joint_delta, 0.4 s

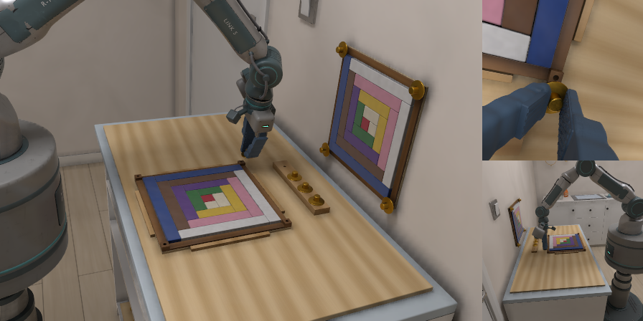R joints 5 48 92 22 43 -21, 634 13 865, 0 25 -97, 1 97 25, 14. Torso joints 200. Base. Camera 172 -997 1446, 35 80 -49, 93 -37 6

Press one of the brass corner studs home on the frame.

R501499502504503497495 B500500500
